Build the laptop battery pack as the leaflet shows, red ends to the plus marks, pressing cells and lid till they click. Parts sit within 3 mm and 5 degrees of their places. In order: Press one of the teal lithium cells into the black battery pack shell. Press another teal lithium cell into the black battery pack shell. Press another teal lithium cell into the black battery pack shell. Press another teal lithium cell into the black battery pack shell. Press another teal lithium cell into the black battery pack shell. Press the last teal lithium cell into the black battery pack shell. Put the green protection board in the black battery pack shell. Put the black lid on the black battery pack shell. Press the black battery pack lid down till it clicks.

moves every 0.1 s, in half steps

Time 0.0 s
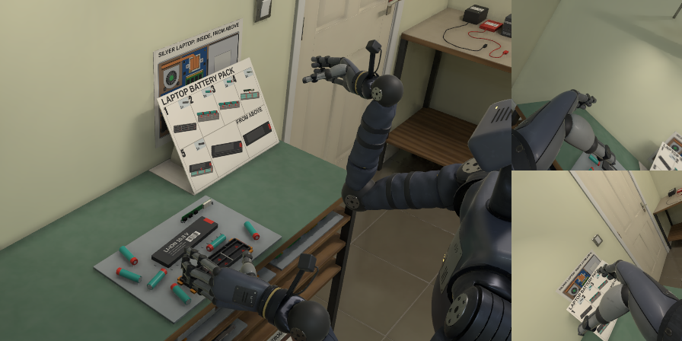C533 R545664617406523525525499597096t515488623i521606624m504606625r487607622l472604602e582734586 L495698476466517593593523530096t515512623i521394624m504394625r487393622l472396602e571766422

hold
B500500505
B500500519
R499500498 L501500497 B500500538
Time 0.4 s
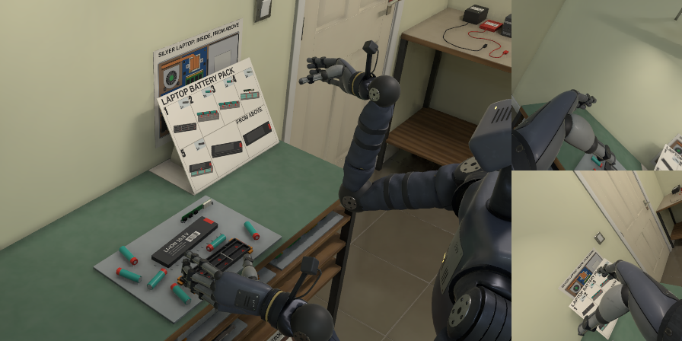C533 R541665614405523521522500598096t515488623i521606624m504606625r487607622l472604602e580734585 L496697471463517591592523533096t515512623i521394624m504394625r487393622l472396602e573766421

R497498495 B500500553
R496498493 L499502494 B500500562
L500500496 B500500563
B500500556
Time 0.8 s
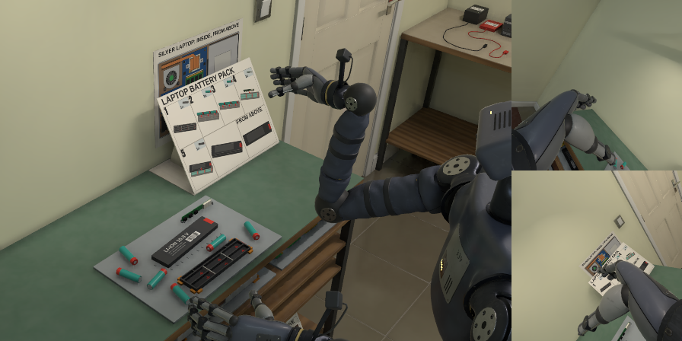C533 R519664593403523504504499600096t515488623i521606624m504606625r487607622l472604602e564734572 L501698444447517583584522549096t515512623i521394624m504394625r487393622l472396602e585766410

B500500543
B500500527
R501500504 L499500504
R503500505 L499500506
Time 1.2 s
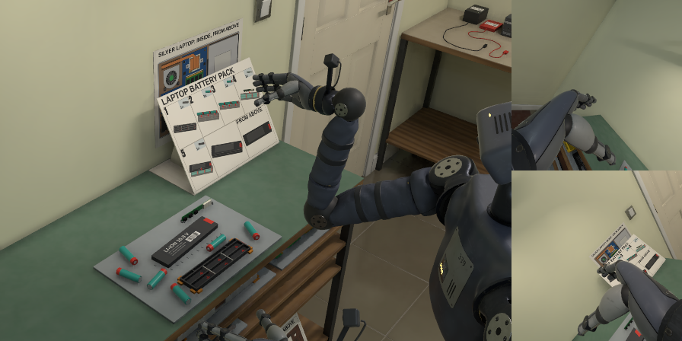C533 R512664584403523498497499600096t515488623i521606624m504606625r487607622l472604602e557734565 L504698435442517579581523555096t515512623i521394624m504394625r487393622l472396602e592766405

hold
hold
L500500498
R500500498
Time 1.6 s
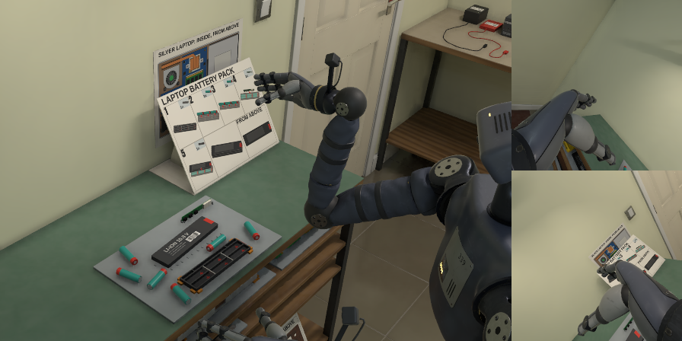C533 R513664585403523498498499600096t515488623i521606624m504606625r487607622l472604602e557734566 L504698436442517580581523554096t515512623i521394624m504394625r487393622l472396602e592766405

hold
hold
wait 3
Ri498500500m500487500r500495501
Ri496500500m500461491r500472499l501485506
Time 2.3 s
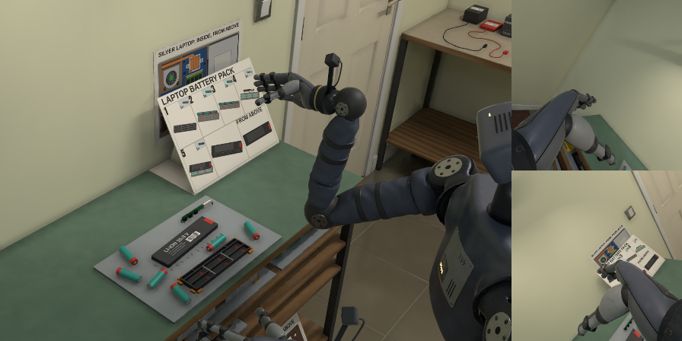C533 R513665585403523498498499600096t515488623i520606624m504598625r487603622l472604603e557734565 L504698436442517580581523554096t515512623i521394624m504394625r487393622l472396602e592766405

Ri495500500m501444468r501440477l505454502
Rm502455454r502442452l507437477
Ri498500500m502478461r505468448l506454454
Rr502494469l504483460
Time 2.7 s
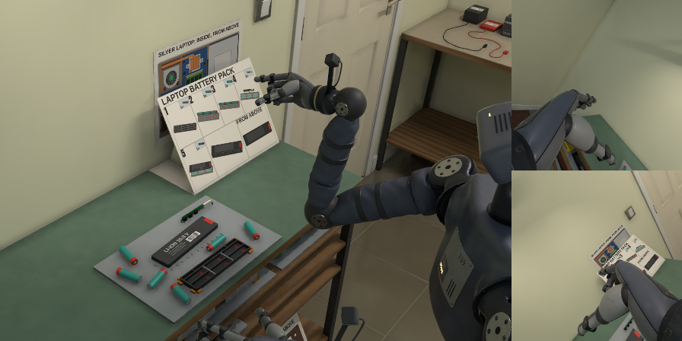C533 R513665585403523498498499600071t515488623i516605624m506544578r490540572l478537572e557734565 L504698436442517580581523554096t515512623i521394624m504394625r487393622l472396602e592766405

Rr500500490l501499482
Rm500500498r500500498l500501494
R497504497500498498500r500500498l500501497
R487516491501494496500l500501497
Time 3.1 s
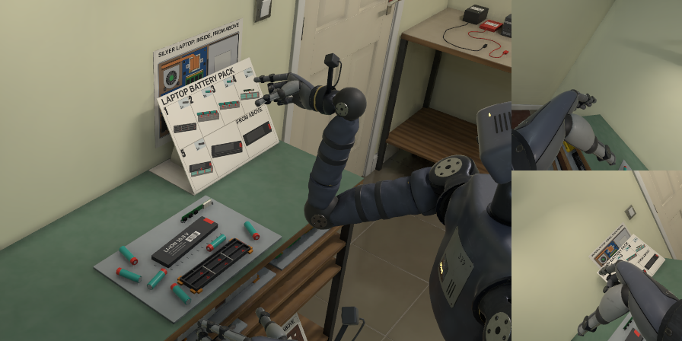C533 R512665584403524497496500600072t515488623i515606624m506544575r490540566l478539561e557735565 L504698436442517580581523554096t515512623i521394624m504394625r487393622l472396602e592766405

R477532483502488491500t500506502i500494502l501500498
R465550476501480487500t500512501i500489501
R457564469502476483500i500488501
R452576464503474481500t500511500i500489500
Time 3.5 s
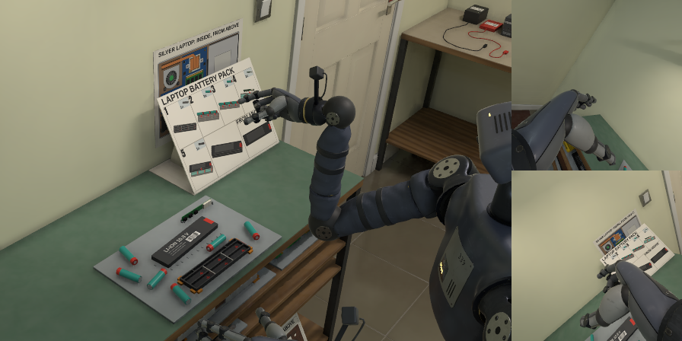C533 R504677578407534483482499598054t515499624i516593625m506544574r490540566l479539560e560741562 L504698436442517580581523554096t515512623i521394624m504394625r487393622l472396602e592766405

R449580461503472481500t500511500i500488500e530542489
R447582461505472480500t500512500i500488500
R450580463507472480500t500512500i500489500e530532505
R449580461507472480500t500511500i500488500e533526525
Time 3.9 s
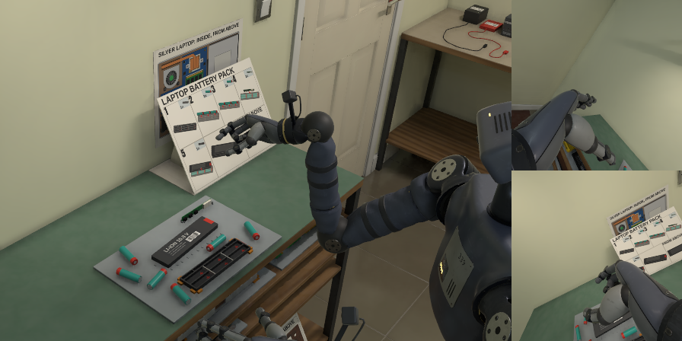C533 R493695569419548467461499592033t515513625i515578626m506544574r490540566l479539560e566749561 L504698436442517580581523554096t515512623i521394624m504394625r487393622l472396602e592766405

R449582461508472482500t500510500i500488500e530522523
R448582463508472482500t500509500i500495500
R447582461510472483500t500502500i500498500
R449582459512472483500t501512497i501485496m500500498r500500499l500500499
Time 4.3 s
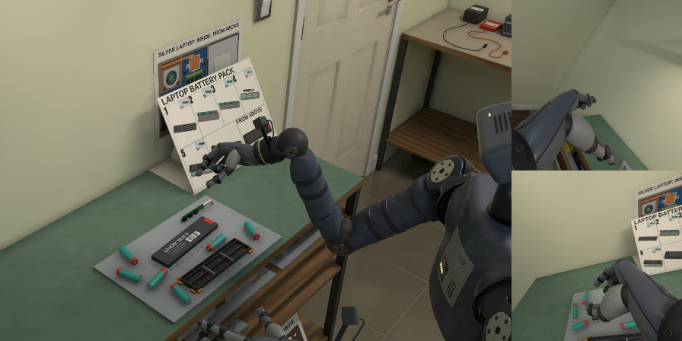C533 R483714560435561455443500582020t515522625i516570626m506544574r490540566l479539559e571753563 L504698436442517580581523554096t515512623i521394624m504394625r487393622l472396602e592766405

R449582459513472485500t500504500i500497500m499500500r500500501l500501500
R449582461513472485500t501513497i501489497m500500499r500500499l500500499
R449584461515474484500t499497501i499506501m500500501r500500501l500500501
R447582461515474486500i499505501
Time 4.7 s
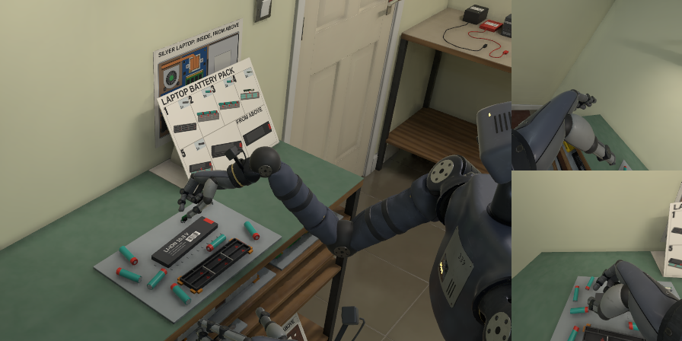C533 R472733551453573450427500569009t516530623i516563624m506543574r490540566l479539559e572754563 L504698436442517580581523554096t515512623i521394624m504394625r487393622l472396602e592766405

R447582459516474488500
R449582459516474488500t500498501
R451582460516474490500
R455578466517476492500
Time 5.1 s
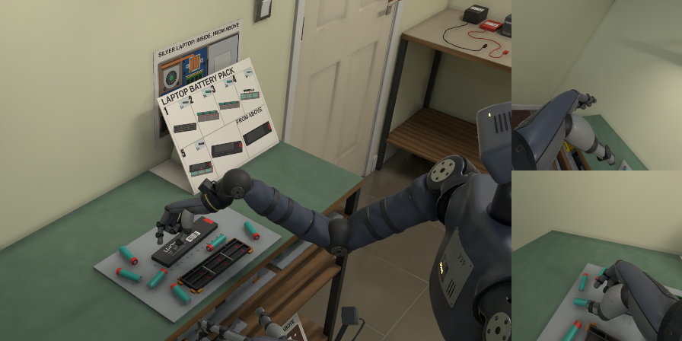C533 R462751543470582451415500553015t515526625i515568625m506544574r490540566l479539560e569751561 L504698436442517580581523554096t515512623i521394624m504394625r487393622l472396602e592766405

R462568470515480492500
R472552476511486495500
R480536484508490498500
R490522492
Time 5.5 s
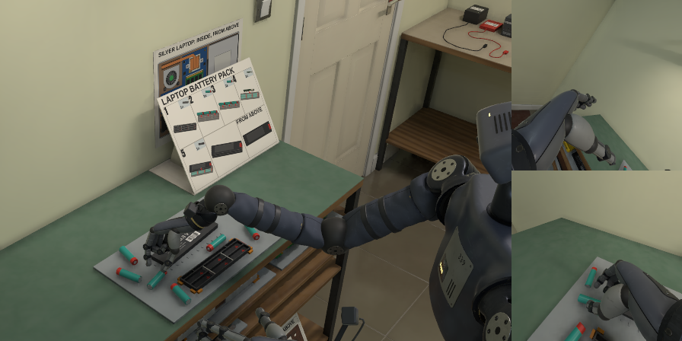C533 R457762538478586455410500544015t515526625i515568625m506544574r490540566l479539560e565749559 L504698436442517580581523554096t515512623i521394624m504394625r487393622l472396602e592766405

R498510499502498500500
hold
hold
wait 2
R501512498
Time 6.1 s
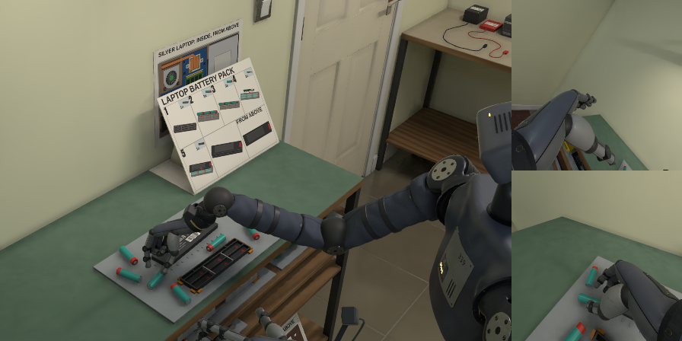C533 R457763538478587455410500544015t515526625i515568625m506544574r490540566l479539560e565749558 L504698436442517580581523554096t515512623i521394624m504394625r487393622l472396602e592766405

R503524497
R503530497
R502526500t500506500i500496500
R500520500t500507500
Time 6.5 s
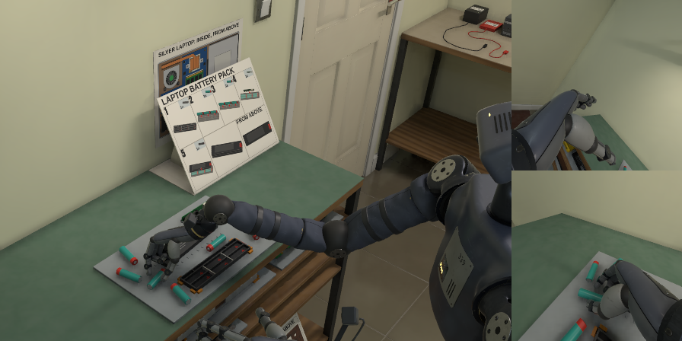C533 R457769538478587455410500544011t515529625i515566625m506544574r490540566l479539560e567751558 L504698436442517580581523554096t515512623i521394624m504394625r487393622l472396602e592766405

R500516500t500507500i500495500
R500510500t500506500i500495500
R500506500t499500499i500495500
R500504500t500504499i500496499l500500499
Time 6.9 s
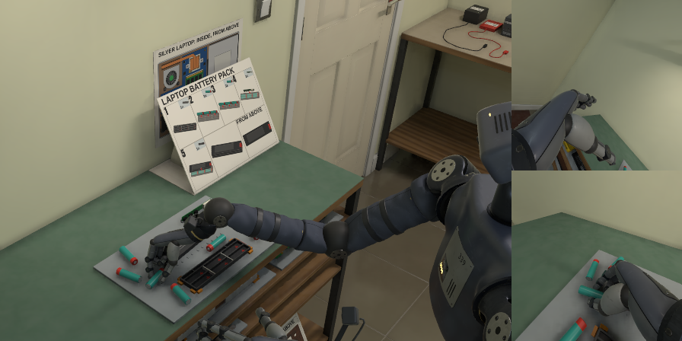C533 R457770538478586455410500544006t515532625i515562626m506544574r490540566l479539560e567751558 L504698436442517580581523554096t515512623i521394624m504394625r487393622l472396602e592766405

Rt500510497i501491497m500500498r500500497l500500498
Rt501517495i502487495m500500497l501500497
Rt501517494i502486495m500500497r500500497
R502500500t501517494i502485495m500500497r500500497l501501497
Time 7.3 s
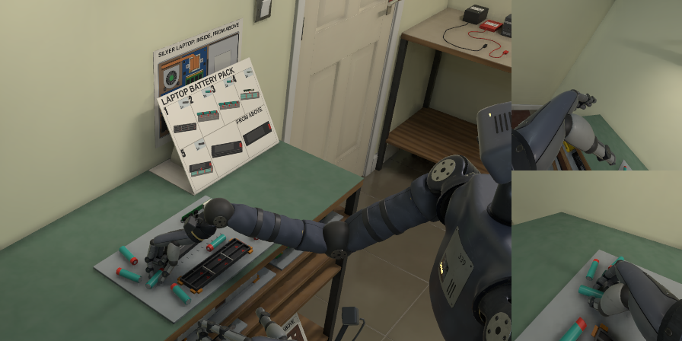C533 R457770538478586455410500544003t516534624i515562625m506544571r490540563l479539557e567751558 L504698436442517580581523554096t515512623i521394624m504394625r487393622l472396602e592766405

R505488503498500500500i503485495m500500497r500500497
R510472508495502503500m500500497r500500497l500500498
R527458516487504507500i503484495m500500497r500500497l500500498
R545458524482508509500e542528529
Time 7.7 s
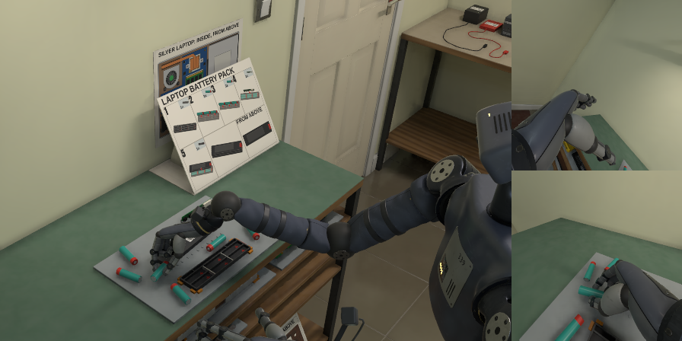C533 R461764540474583450411500546003t515535624i516562626m506544568r491540559l479540554e570753559 L504698436442517580581522554096t515512623i521394624m504394625r487393622l472396602e592766405

R562466534480510511500t502515495i502484494m500500497r500501497l500501498
R574474542485512508500
R580484542496514501500m500500497l500501498
R580490540509514494500r499501499
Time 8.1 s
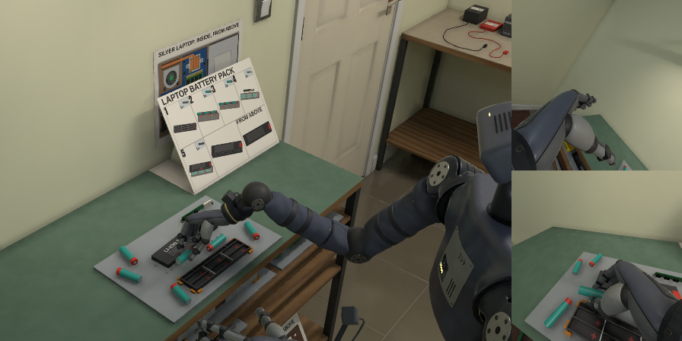C533 R477759548466578448416500555003t515535624i516562625m506544564r491541557l479541552e583761566 L504698436442517580581523554096t515512623i521394624m504394625r487393622l472396602e592766405

R570498532519512487500
R556502527524510482500t503515495m500501499r499501499l500501499
R542508521524508482500
R532510515522506482500
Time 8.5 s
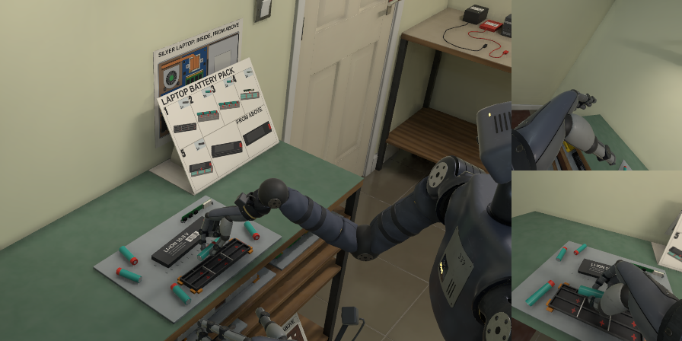C533 R488760554471588462420499560004t515535624i516562625m506545563r490542556l478542551e588762570 L504698436442517580581523554096t515512623i521394624m504394625r487393622l472396602e592766405

R523512511517504486500
R516510508514502488500
R509510504
R504506501503500497500
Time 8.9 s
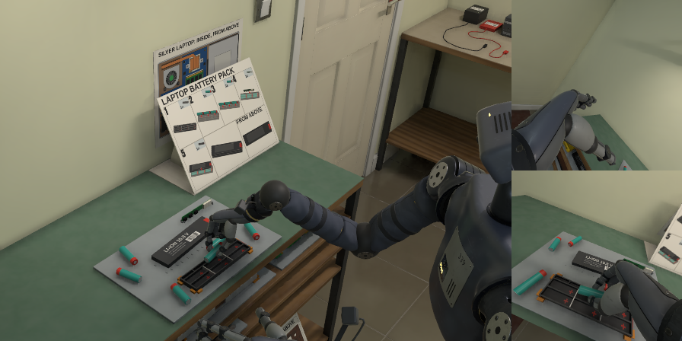C533 R492763556478593472421500562004t516535624i516562625m506545563r490542556l478542551e588762572 L504698436442517580581523554096t515512623i521394624m504394625r487393622l472396602e592766405

R500504500
hold
hold
hold
R504508499500504502500
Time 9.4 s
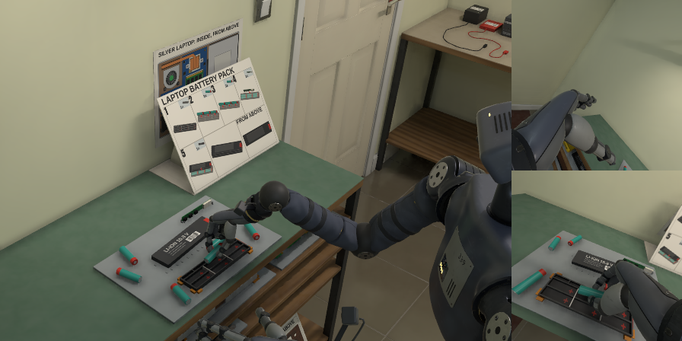C533 R492764556478594472421500562004t516535624i516562625m506545563r490542556l478542551e588762571 L504698436442517580581523554096t515512623i521394624m504394625r487393622l472396602e592766405

R505516497500508502500
R505518497
R502516500
R500514500
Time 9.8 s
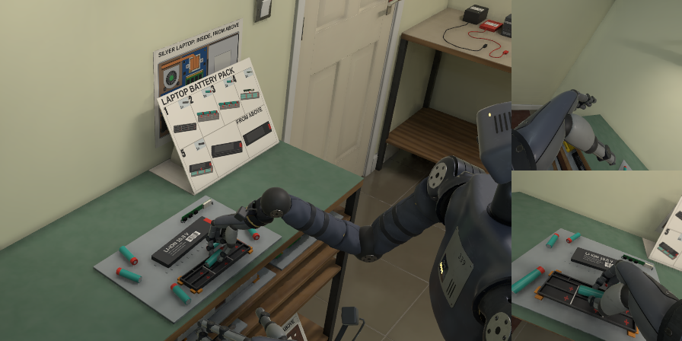C533 R492767556477594473424499564004t516535624i516562625m506545563r490542556l478542551e591763570 L504698436442517580581523554096t515512623i521394624m504394625r487393622l472396602e592766405

R500508498
R497502497
R497500495t502512496i501488496r500501500
Rt501504499i500496499
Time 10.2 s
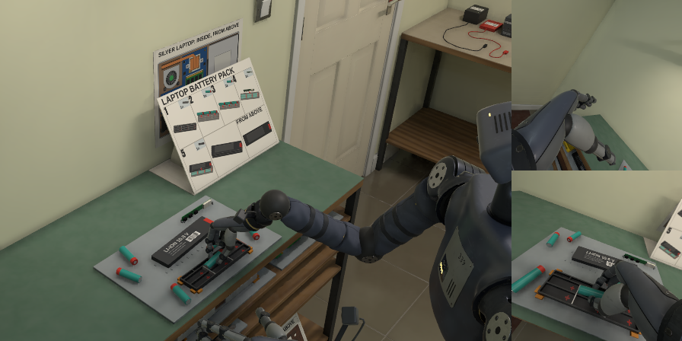C533 R492768555477594473423499564004t516535624i516562625m506545563r490542556l478542551e591764570 L504698436442517580581523554096t515512623i521394624m504394625r487393622l472396602e592766405

Rt500499500i500501500r500499500
Rt500498500i500502500r500499500
Rt500497500i500503500
Ri500502500
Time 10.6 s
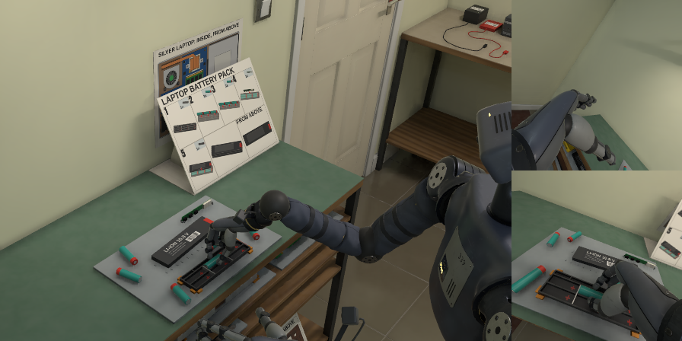C533 R492768555477594473424499564007t515532624i516564625m506545563r490542556l478542551e590764570 L504698436442517580581523554096t515512623i521394624m504394625r487393622l472396602e592766405

Rt500497500i499500500m500501503r500499504l500499501
Rm500500506l501498505
R500498500m500499504r500499507l500498504
R500492502498498500500m500498507l501498506
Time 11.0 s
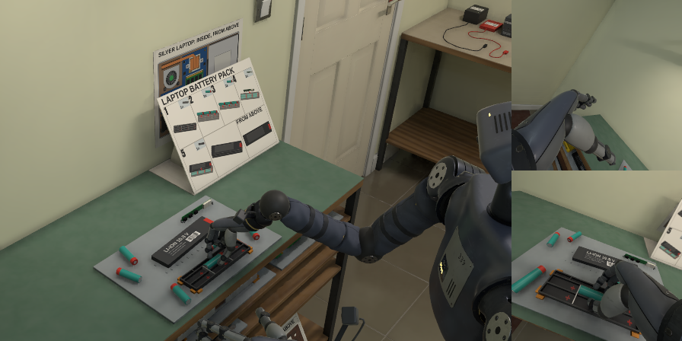C533 R492768555477594473424499564010t515529624i515565626m506545568r490540561l478540554e590764570 L504698436442517580581523554096t515512623i521394624m504394625r487393622l472396602e592766405

R499486502m500499505r500500504
R499486502500498500500m500500505r500500502l501500504
R499490502r500500502l500500502
R500496502500498500500
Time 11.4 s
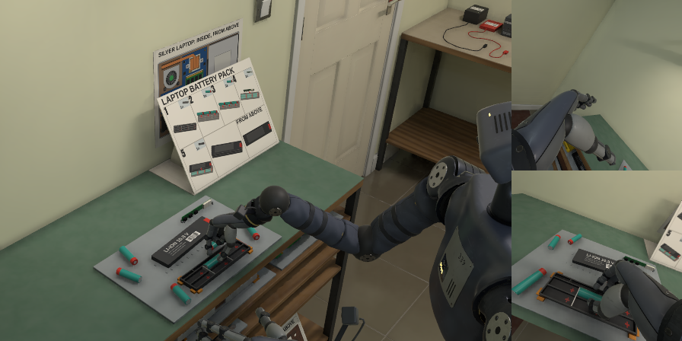C533 R492765555477593473423499563010t515529624i515564625m507544573r490540565l479539559e589763570 L504698436442517580581523554096t515512623i521394624m504394625r487393622l472396602e592766405

hold
hold
hold
R500500500500498500500t500505500i501495500
R500502500
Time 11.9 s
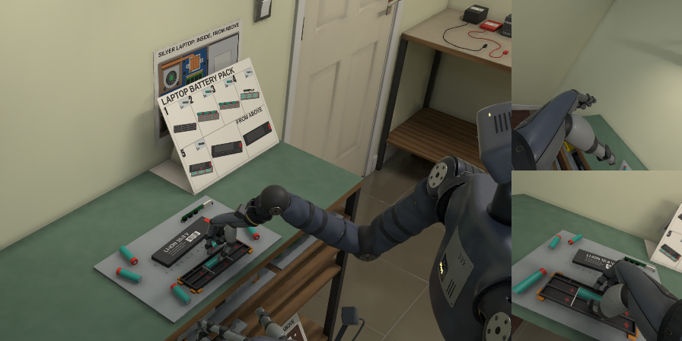C533 R492765556477593472422499562008t515530624i515563626m507544574r490540566l478539560e589763571 L504698436442517580581523554096t515512623i521394624m504394625r487393622l472396602e592766405

R500508500500498500500
R500510500t500504499i500495499
R500512500t500501500i500499500
R500510500t500504499i500495499
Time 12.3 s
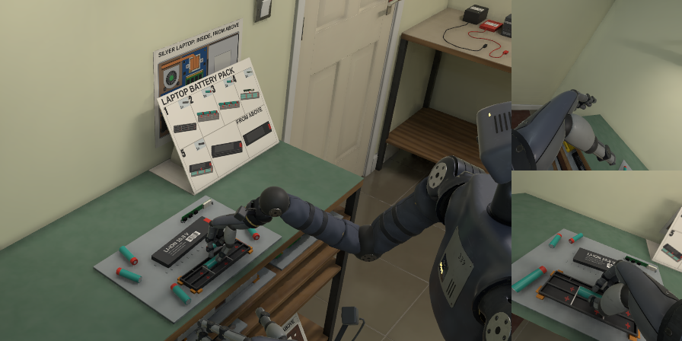C533 R492767556477593472421499562000t516535624i516558625m507544574r490540566l478539560e590763571 L504698436442517580581523554096t515512623i521394624m504394625r487393622l472396602e592766405

R500506500t500505498i501495498m500500497r500500497l501501498
Rt499499500i499501500m500500501r500500501l501500500
Rt499498501i500503501r500500501
Ri500501501l500500501
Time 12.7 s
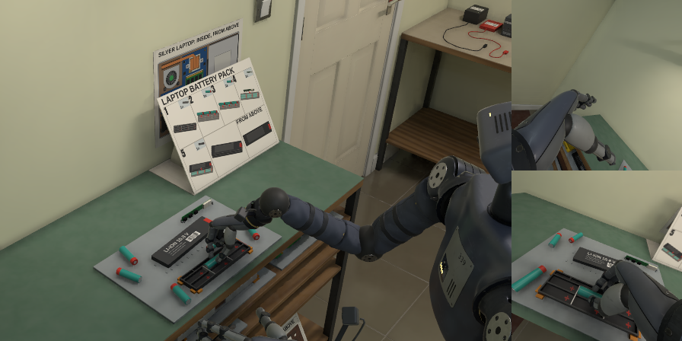C533 R492768556477593472421499562002t515534624i516559626m507544574r490540566l479539559e591763571 L504698436442517580581523554096t515512623i521394624m504394625r487393622l472396602e592766405

R500502500t500502499i500498499m499500500
R500488502501498498500t500502499i500498499m500500499
R503474505505494495500t500501499i500500499r500500499
R507468513511486493500t500498500i500503500
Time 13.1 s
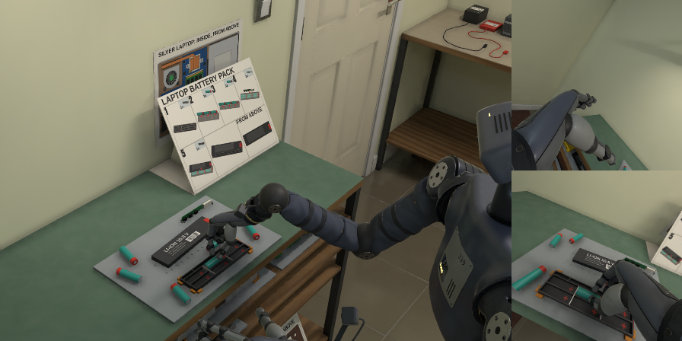C533 R492765557481595474419500559001t515535624i516558625m506544574r490540566l479539559e589762572 L504698436442517580581523554096t515512623i521394624m504394625r487393622l472396602e592766405

R513474518516480490500t500492501i499510501
R515480521519476487500t500492501r500500501
R516484523521476487500t500493500
R516486523522474488500
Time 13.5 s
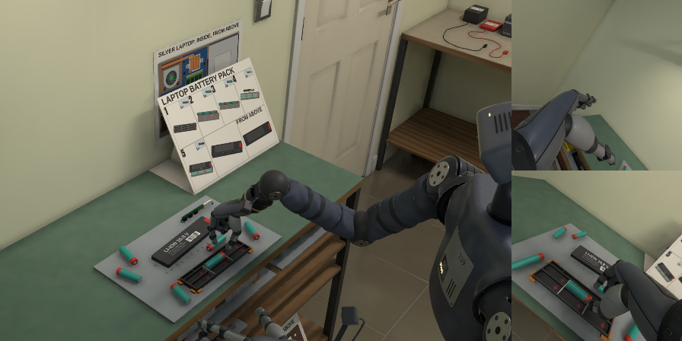C533 R495761561491598484411500546013t515527624i515567626m507544574r490540566l479539559e586757578 L504698436442517580581523554096t515512623i521394624m504394625r487393622l472396602e592766405

R518490522522474490500m500500501
R518492524524474490500
R518494522525474492500
R518496522523474492500
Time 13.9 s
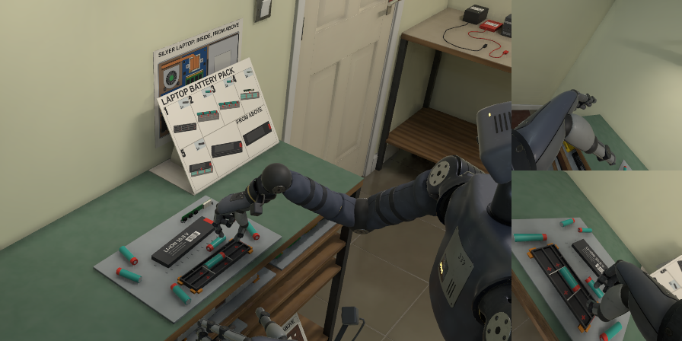C533 R500759567500600503403499526015t515526624i515567626m507544575r490540566l479539559e587753586 L504698436442517580581523554096t515512623i521394624m504394625r487393622l472396602e592766405

R518498522523474494500
R518498522526474496500
R520498522526474496500
R520500522526474498500
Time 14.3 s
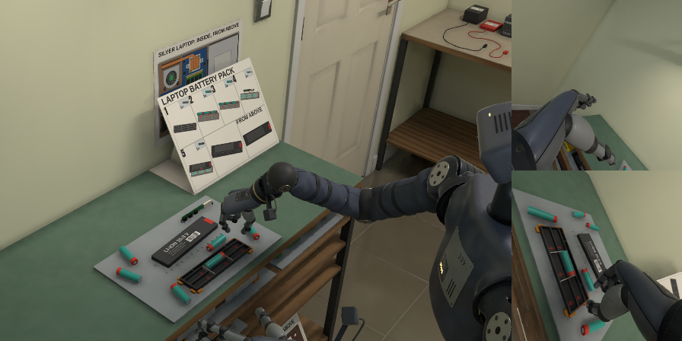C533 R504759573501597522400500506015t515526624i515567626m507544575r490540566l479539559e590749593 L504698436442517580581523554096t515512623i521394624m504394625r487393622l472396602e592766405

R520500522525474500500
R522500523525474500500
R522502523525474500500
R520504524525474502500
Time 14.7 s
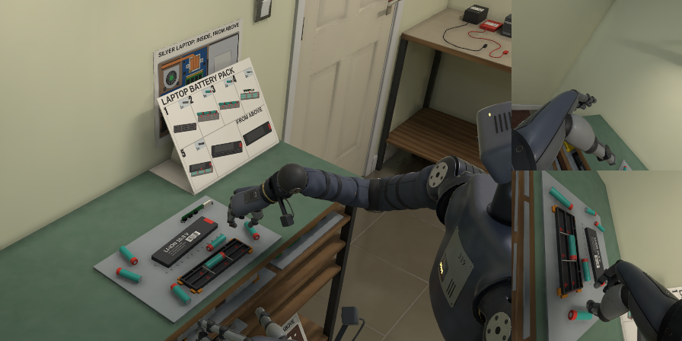C533 R508759579495591540401500487015t515526624i515567626m507544575r490540566l479539559e597745600 L504698436442517580581523554096t515512623i521394624m504394625r487393622l472396602e592766405

R520506524526474504500
R522506523524474506500
R522508523522476507500
R522510523522476507500
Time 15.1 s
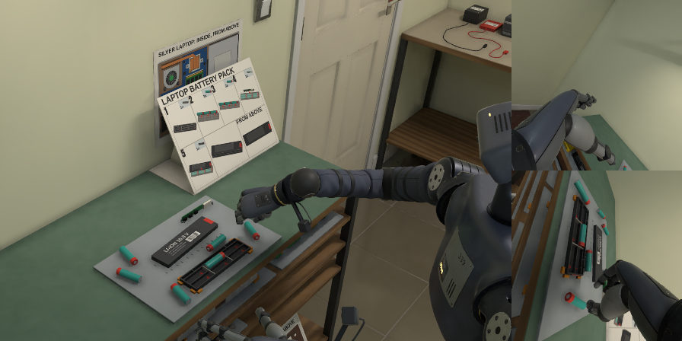C533 R512760584482582554405500468015t515526624i515567626m507544575r490540566l479539559e607740608 L504698436442517580581523554096t515512623i521394624m504394625r487393622l472396602e592766405

R519510520520478507500
R516510517516482506500e540468527
R511512512512488505500e529474520
R506510507507492504500
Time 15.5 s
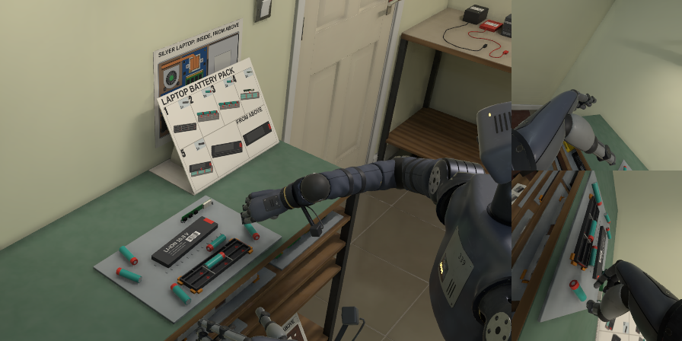C533 R515762588471575560410500457015t515526624i515567626m507544575r490540566l479539559e616734613 L504698436442517580581523554096t515512623i521394624m504394625r487393622l472396602e592766405

R503508503
hold
R500502500
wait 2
R502512500
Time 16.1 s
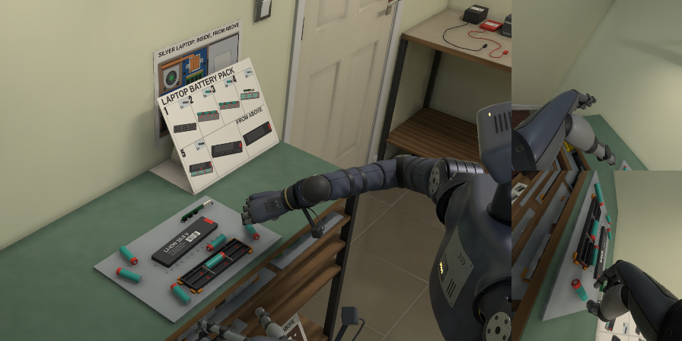C533 R515763588470574560410500456015t515526624i515567626m507544575r490540566l479539559e617734614 L504698436442517580581523554096t515512623i521394624m504394625r487393622l472396602e592766405

R502524500
R500528498
R500526498t500503501i500494500
R500522500t500504501
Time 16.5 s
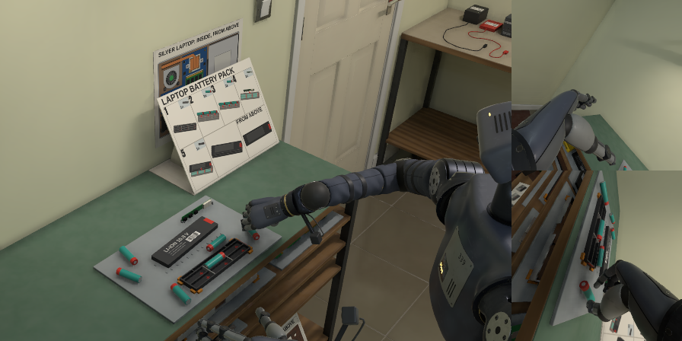C533 R515768588471574560410500456014t515526624i515566626m507544575r490540566l479539559e618736612 L504698436442517580581523554096t515512623i521394624m504394625r487393622l472396602e592766405

R500516502t500504500i501493499
R500510500t500506500i501493500
R500506500i500499500
Rt500503499i500498499
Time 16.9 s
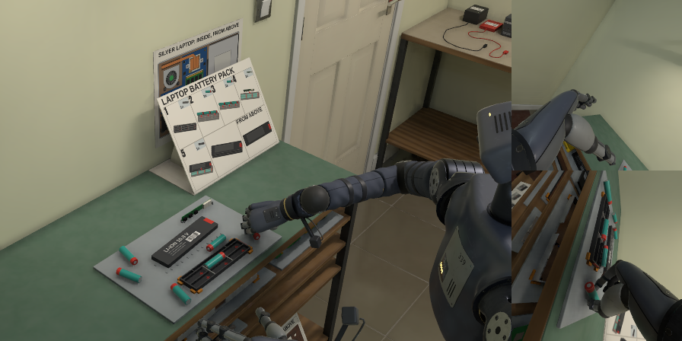C533 R515770588470574560410500456007t515531625i515561626m507544575r490540566l479539559e619737612 L504698436442517580581523554096t515512623i521394624m504394625r487393622l472396602e592766405

R500502500t501508497i501491496m500500498r500500498l500500499
Rt502513495i503485494m500500497r500500497l500500497
Rt502515495i503485494m500500497r500500497l501500497
R502498500m500500497r500500497
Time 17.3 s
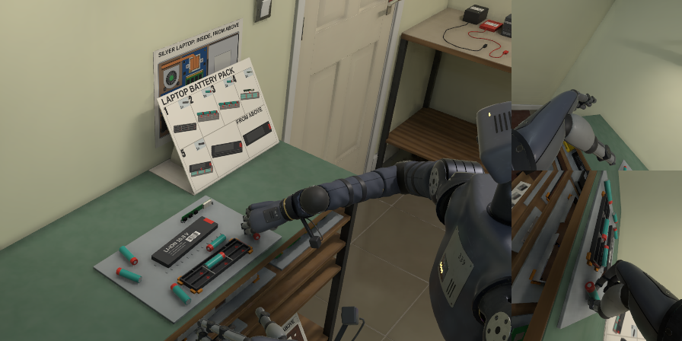C533 R515771588470574560410500456005t515532624i516559625m507544572r490540564l479539557e619737612 L504698436442517580581523554096t515512623i521394624m504394625r487393622l472396602e592766405

R501486498502494501500m500500497r500500497l501501498
R499474496505488503500m500500497r500500497l500500498
R499470494507480504500m500500497r500500497l500500498
R498474492509474504500m500500497r500500497l500500498
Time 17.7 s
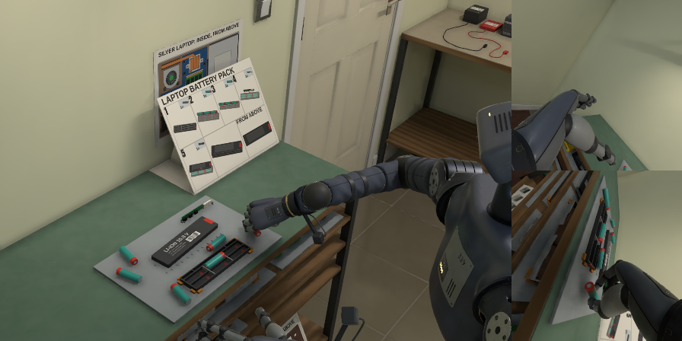C533 R515767587464572560414500449005t515532624i517559625m507544568r490540560l479540555e619733614 L504698436442517580581523554096t515512623i521394624m504394625r487393622l472396602e592766405

R498478490510468506500
R496482491508464508500t503515496m500500497r500501498l500501498
R496486491508462506500
R496488491506462507500m500500497l500501498
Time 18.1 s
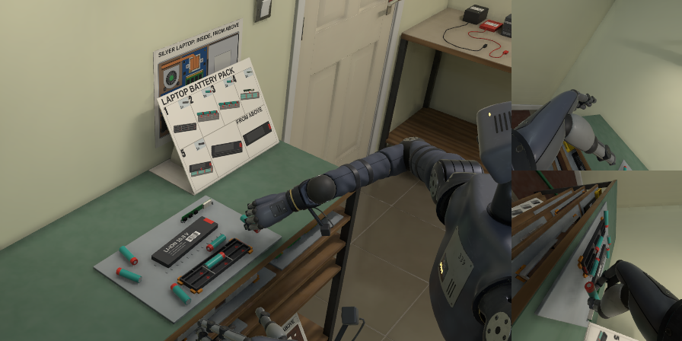C533 R513762585446566553430500429005t516532624i517559625m507544565r490541558l479541552e622721620 L504698436442517580581523554096t515512623i521394624m504394625r487393622l472396602e592766405

R496490491504462507500i501486495m500501498r500501499
R496492491503462505500
R496494491503462503500
R496496491503462503500r499501499l500501500
